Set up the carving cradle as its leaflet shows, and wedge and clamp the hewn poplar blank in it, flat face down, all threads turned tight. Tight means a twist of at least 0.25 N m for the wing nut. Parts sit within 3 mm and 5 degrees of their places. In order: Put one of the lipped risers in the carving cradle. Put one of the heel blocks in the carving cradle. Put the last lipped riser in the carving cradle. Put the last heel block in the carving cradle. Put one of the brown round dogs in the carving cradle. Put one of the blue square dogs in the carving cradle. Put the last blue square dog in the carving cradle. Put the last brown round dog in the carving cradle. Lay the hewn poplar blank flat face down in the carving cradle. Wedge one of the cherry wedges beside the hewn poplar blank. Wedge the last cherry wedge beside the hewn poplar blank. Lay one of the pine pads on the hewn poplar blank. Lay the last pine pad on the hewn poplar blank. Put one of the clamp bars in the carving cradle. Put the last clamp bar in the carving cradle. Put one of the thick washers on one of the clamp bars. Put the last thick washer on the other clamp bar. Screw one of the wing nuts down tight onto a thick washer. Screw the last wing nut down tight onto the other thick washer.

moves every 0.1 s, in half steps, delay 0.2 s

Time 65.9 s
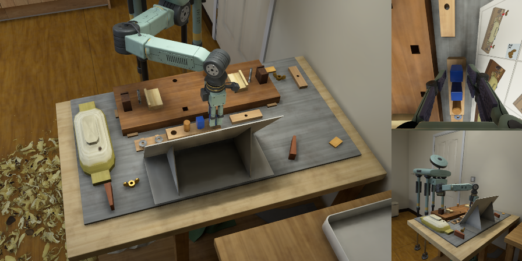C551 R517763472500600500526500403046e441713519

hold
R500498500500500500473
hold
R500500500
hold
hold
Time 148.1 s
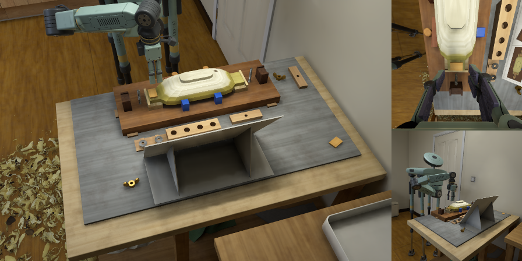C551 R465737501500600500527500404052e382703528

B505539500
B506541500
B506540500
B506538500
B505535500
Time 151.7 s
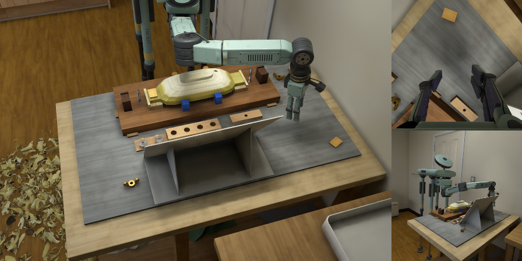C551 R591754472514599493450501413064e497705495

R611528460493530494500
R597536463493526494500
R583542469493520494500
R560550477494516496500
R539552485497510497500
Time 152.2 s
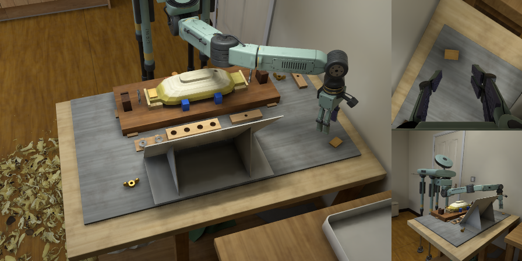C551 R621761461515598486429500430064e528712501

R518538490
R505520496
R499506498
hold
hold
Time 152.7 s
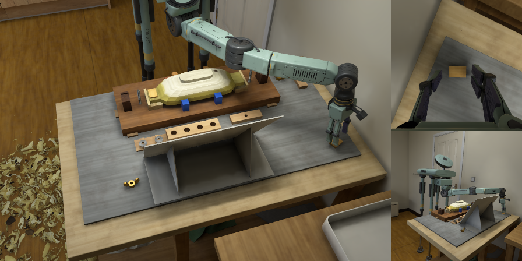C551 R630771458515597483424500436064e539719506

hold
R500500500
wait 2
R498512501
R496524500
R497530499
R500526500
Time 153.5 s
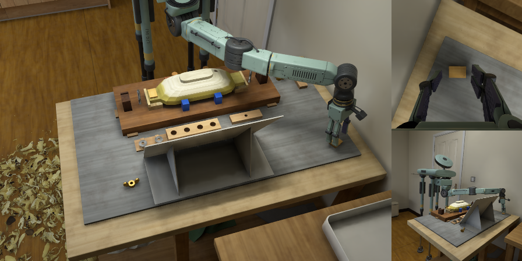C551 R630772458516597482424500435064e538719506

R500516500498502501500
hold
R500500500500500500500
R500500500500500500475
hold
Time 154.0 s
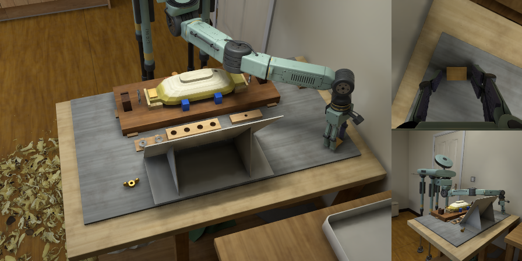C551 R629777457515597481423500436064e537721505

hold
hold
hold
hold
hold
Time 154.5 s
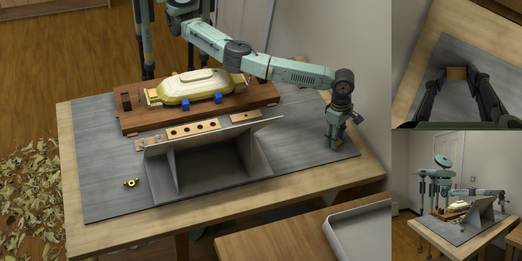C551 R629777457515597481423499436044e537721505

R500500500502500499493
R500500500502500499504
hold
hold
hold
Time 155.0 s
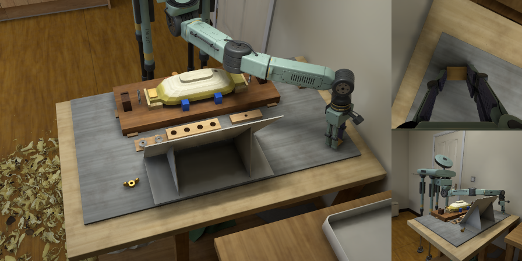C551 R629777457515597482423500436043e537721505

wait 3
R491484504500496500500
R478470509500492500500
R451460518500484500500
R426462529500476500500
R404466536500470500500
R394470543503468501500
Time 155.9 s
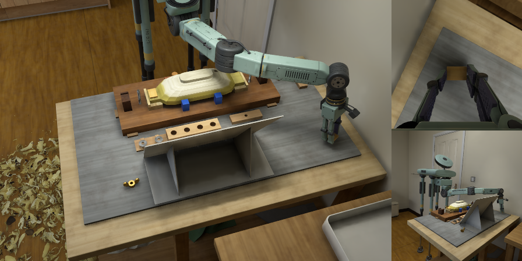C551 R625772460516597482427500432043e530717501

R391476546503466503500
R392478548503466503500
R396478551503466503500
R400476555503464501500
R403476563503464501500
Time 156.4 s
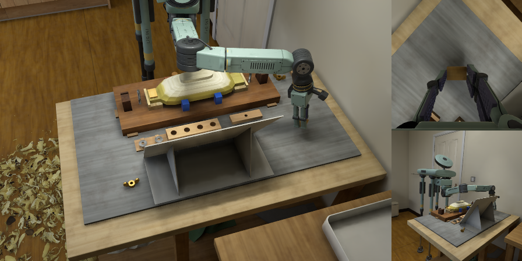C551 R596764472521597487451499413043e496709493

R404478567503464501500
R409478573502464504500e409504515
R413478578503464503500
R420476584503464501500
R423476589503464501500
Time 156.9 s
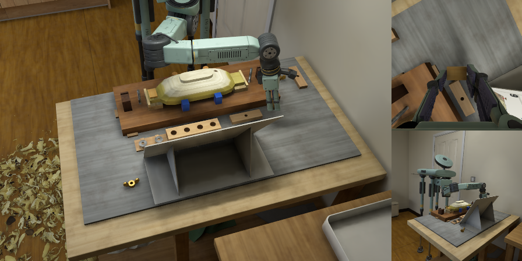C551 R574759487524597494478499402043e469708496

R426478592501464502500
R428480591503466503500
R432484590503466503500
R439492582503470501500
R452508566503476501500
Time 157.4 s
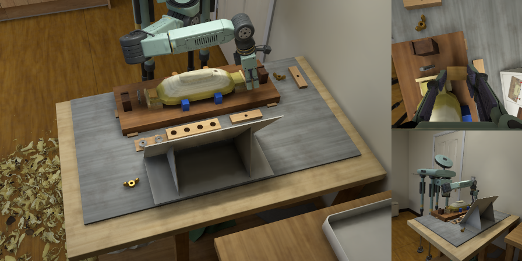C551 R552752511524597502511499401043e450709502

R467518544503484501500
R483518522503490501500
R495512509
hold
R500502500
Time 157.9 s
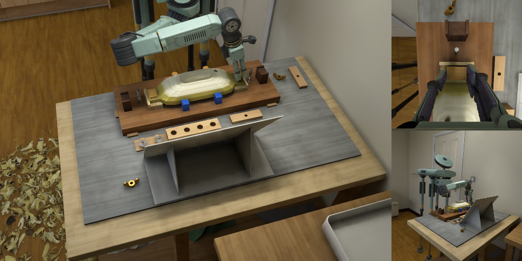C551 R543755524523597506527500404043e442714505

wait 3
R500502500
R499506498
R497508499
R497508499
R499508498
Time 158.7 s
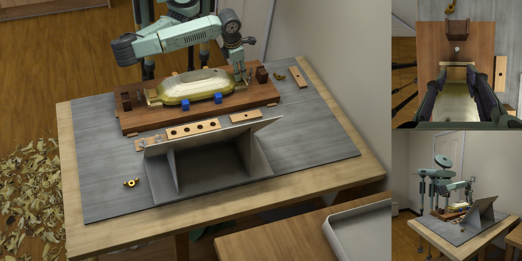C551 R543756524523597507527500404043e442715505

R500508500
R500506500
hold
R500502500
hold
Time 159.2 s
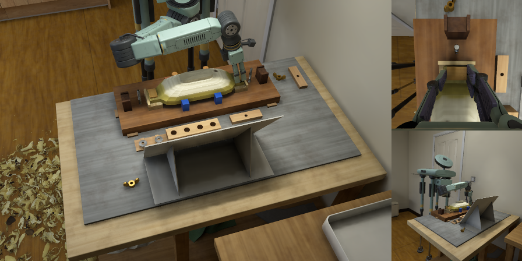C551 R543758524523597507527500404043e441716505

hold
R500502500500500500510
R500502500500500500509
hold
hold
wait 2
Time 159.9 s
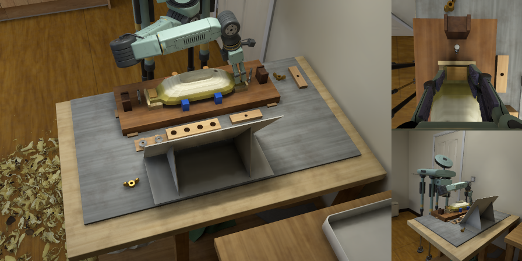C551 R542758524523597506527500404052e441716505

R502492499
R504474500500498500500
R520460507499486503504
R546458515498470505500
R572470522497454508500
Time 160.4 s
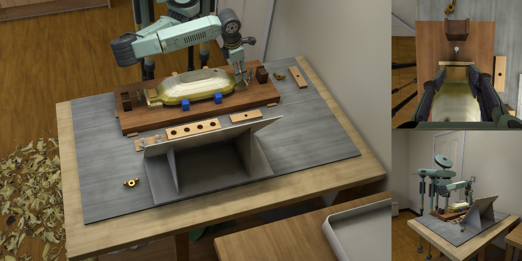C551 R543756524523597507528500404053e442715505

R592484526497442508500
R599496530495434509500
R602504531492434508500
R599508530492434506500
R601510529491434504500
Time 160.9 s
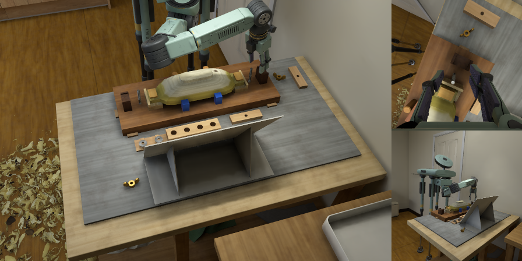C551 R564749530511599512569501428057e470709495

R601510529491434504500
R602510531490434502500
R601514529489434500500
R598522526488436498500
R590536523490442498500
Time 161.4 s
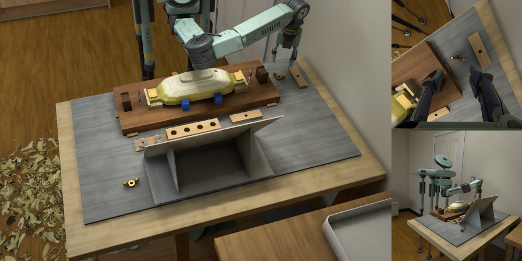C551 R590751538500600507598501479057e506708495

R571548520492454497500
R549556514495466498500
R529558507497480497500
R513548501498492496500
R504530500
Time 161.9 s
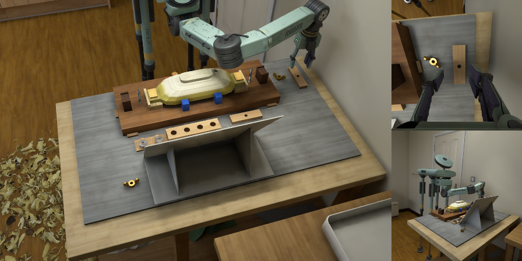C551 R609762543498600501598501521057e529713502

hold
R500504500500500500500
hold
hold
hold
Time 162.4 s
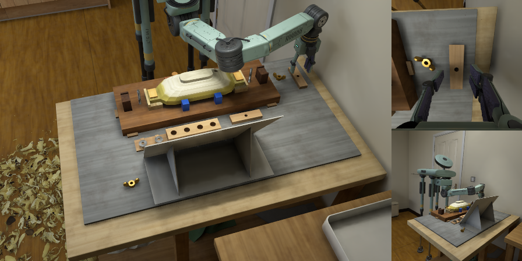C551 R610768543500600500597500523057e530717502

hold
R499510498
R499522498
R499532498
R499534498
R499532498
R500526500
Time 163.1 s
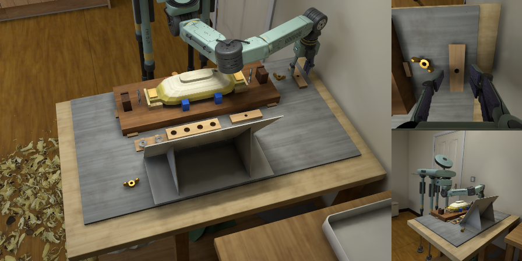C551 R610772543500600500597500523057e530718501

R500514500
hold
hold
R500500500500500500470
hold
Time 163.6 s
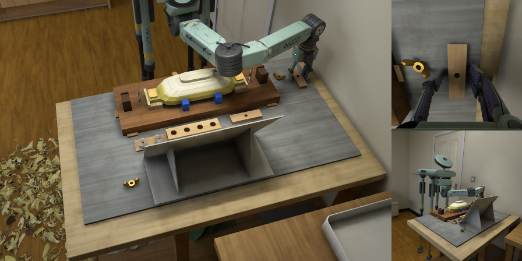C551 R610777543500600500597500523057e530721500

hold
hold
hold
hold
hold
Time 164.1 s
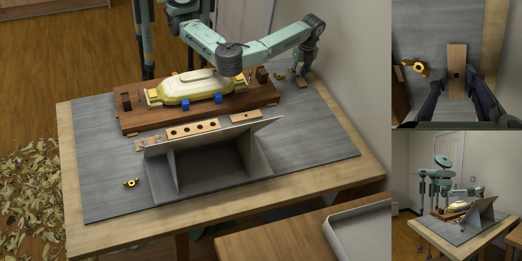C551 R610777543500600500597500523036e530721500

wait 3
R500482500
R497462499500502500500
R492434497500508500500
R482416493500516500500
R463406490500530500500
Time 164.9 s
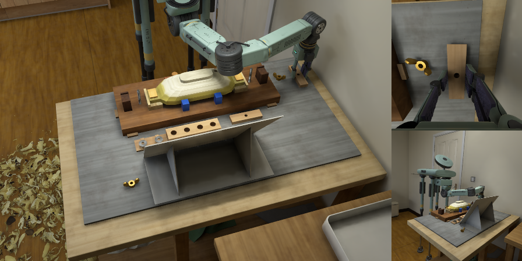C551 R610775543500600500597500523036e530719501

R444412485500546500500
R431432479500558500500
R423452478501564502500
R422470479501564502500
R419478478501564502500
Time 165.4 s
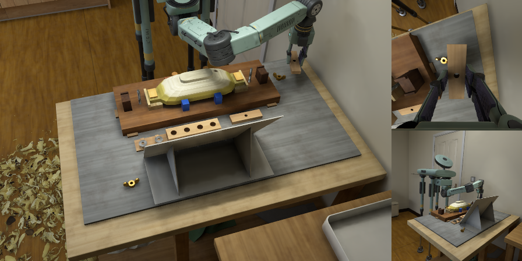C551 R599752539501600500600499491036e519707499

R419482478501564502500
R421482477501566502500e413480495
R421482477501566502500
R421484477501566502500
R422488479501564502500e415496504
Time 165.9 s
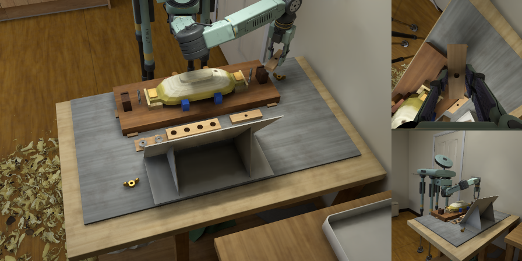C551 R578746534501600500579499438036e497700497

R426496479501562502500e423516498
R440508482501550502500e436518499
R455520486501536502500
R478520494501518502500
R492512497
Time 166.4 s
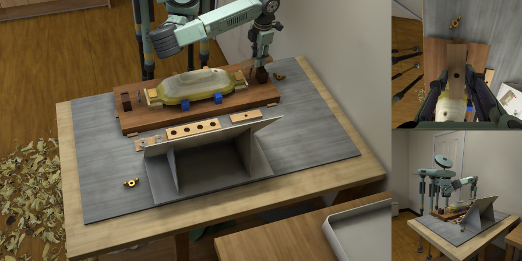C551 R560743529501600500538500408036e475700498

hold
R500502500500500500500
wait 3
R500502500
R500506500499502498500
R500510500
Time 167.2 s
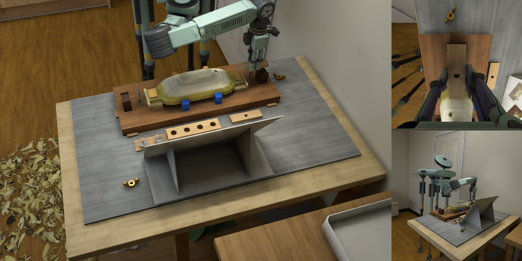C551 R556747527500600500527500404036e472700498

R500512500
R500512500
R500510500
R500510500
R500510500
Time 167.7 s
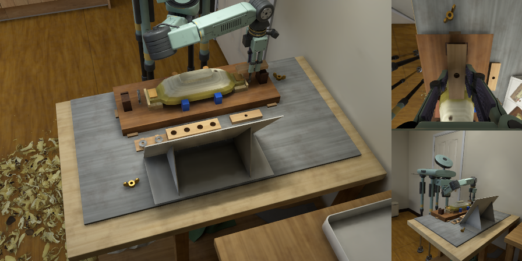C551 R556749527500600500526500404036e471701498

R500512500
R500512500
R500510500
R500510500
R500510500
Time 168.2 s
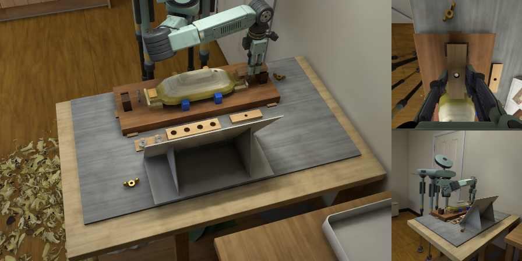C551 R556752527500600500526500404036e471702497

R500512500
R500512500
R500510500
R500508500
hold
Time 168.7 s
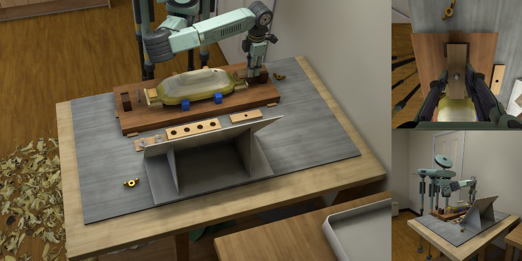C551 R556755527501600500526500404036e471704497

hold
R500500500
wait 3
R500500500500500500510
R500500500500500500508
hold
hold
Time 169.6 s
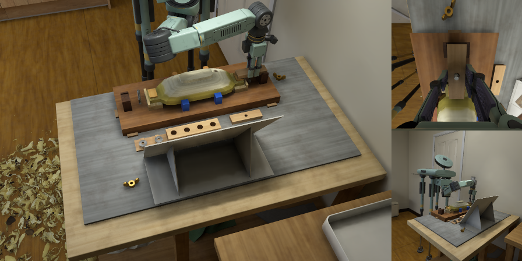C551 R556755527500600500526500404036e471704497

R500494500
R499478498
R496464491
R495458472
R492466445
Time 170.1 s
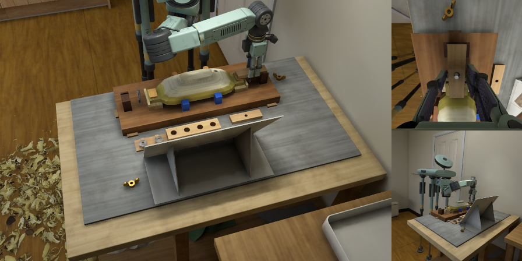C551 R556754527501600500526500404044e471703497

R488486414
R483508394
R482520386
R483528388
R485538398
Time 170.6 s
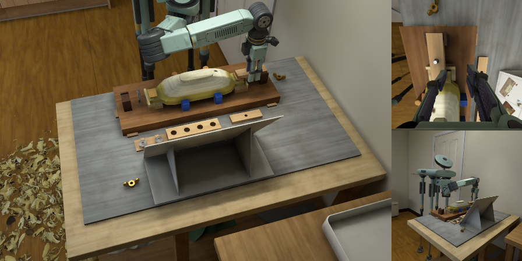C551 R553748511501600500526500404044e466705497

R487548419
R493556447498500501500
R497552473
R501532491
R499516498
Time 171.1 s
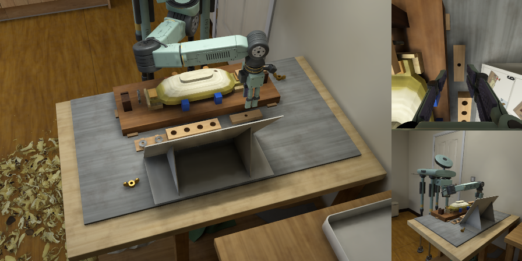C551 R550758488500600501526501404044e461714496

hold
hold
hold
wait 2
R500518500
R500536500
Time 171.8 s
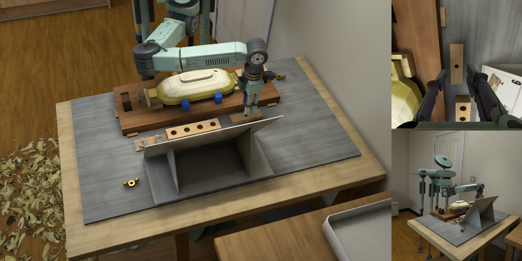C551 R550763487500600500526500404044e461716496

R500550500
R501552502
R503548501
R500540500
R500524500
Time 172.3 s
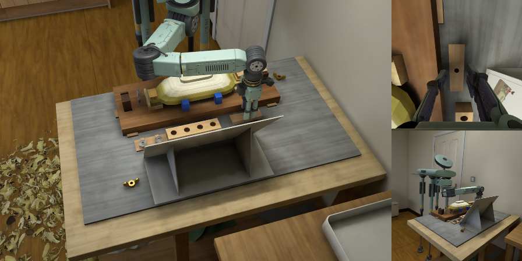C551 R550770487500600500526500404044e460720495

hold
hold
R500500500500500500483
hold
hold
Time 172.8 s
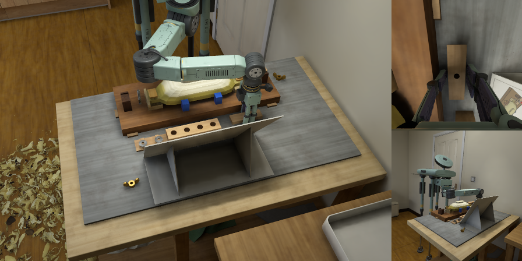C551 R550777487500600500526500404044e460723494

hold
hold
hold
hold
hold
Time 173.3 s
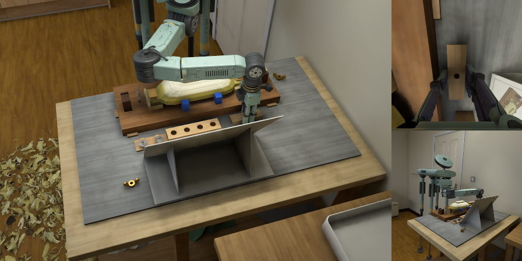C551 R550777487500600500526500404036e460723494

R500478500
R497454499
R487424495
R474408489
R450404480
R428414474e447440540
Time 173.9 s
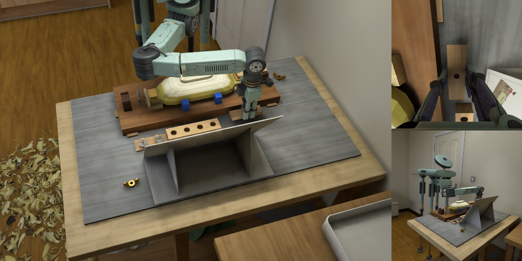C551 R549769487500600500526500404036e459719495

R404440469
R389460469
R380478479
R379482492e412482570
R377484507e413476582
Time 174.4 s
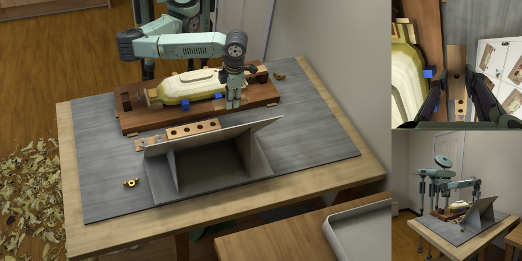C551 R532750481501600500526500404036e444709505

R379484516
R378486524e420502588
R380488529e427488600
R380488534e434494602
R382488535501498502500e443494607
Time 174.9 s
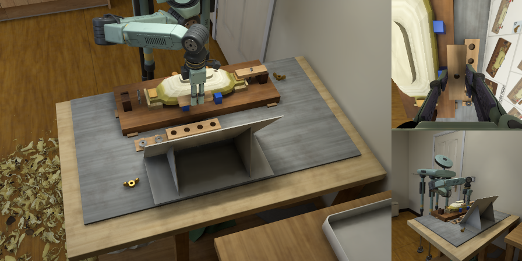C551 R498745482501600500526499404036e421708526

R383490536e453492609
R385490536e460498606
R388494534e473492605
R396504531e478500596
R418516526e485510572
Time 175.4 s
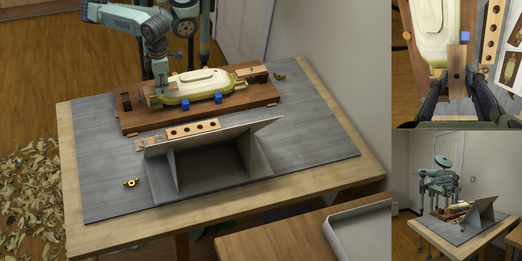C551 R467742491500600500527500404036e407706554

R442524518e490510552
R471522508e499494533
R490512502e504482520
hold
R500502500
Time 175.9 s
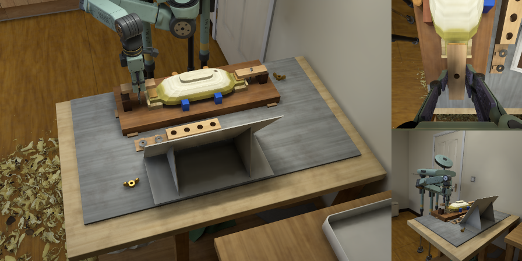C551 R448746497500600500527500404036e403707572

hold
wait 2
R500502500
R500506500
R500510500
R500512500
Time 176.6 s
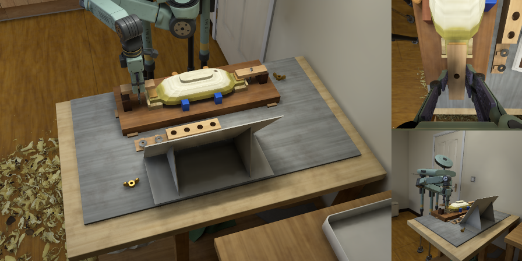C551 R448747497500600500527500404036e404706573

R500512500
R500512500
R500510500
R500510500500502500500
R500510500
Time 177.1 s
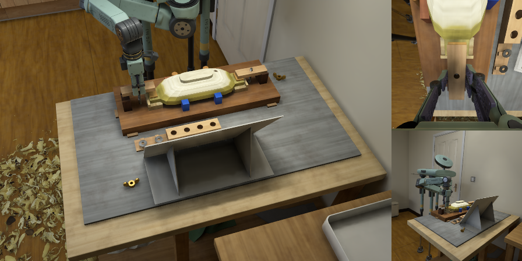C551 R448750497500600500527500404036e403707573

R500512500500500500500
R500512500
R500512500
R501510502
R501510502
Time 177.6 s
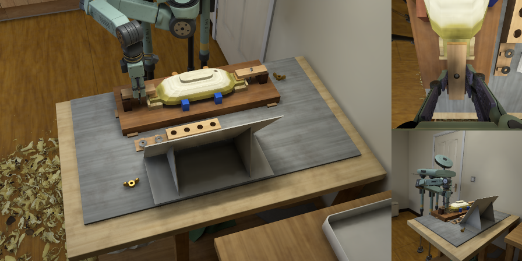C551 R448753497500600500527500404036e403708573

R500510500
R499510498
R500508500
R500504500
hold
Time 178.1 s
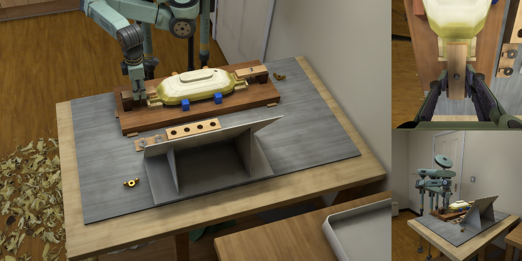C551 R448756497500600500527500404036e402710573

hold
R500500500
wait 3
R500500500500500500510
R500500500500500500508
hold
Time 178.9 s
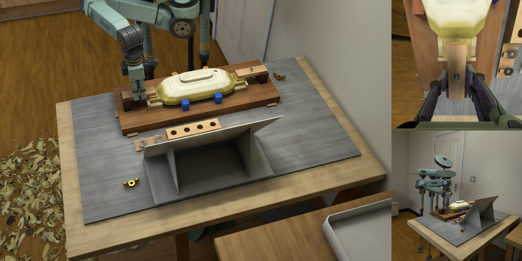C551 R448756497500600500527500404036e402710573

hold
R500494500
R500480500
R500462496500506500500
R504448483500518500500
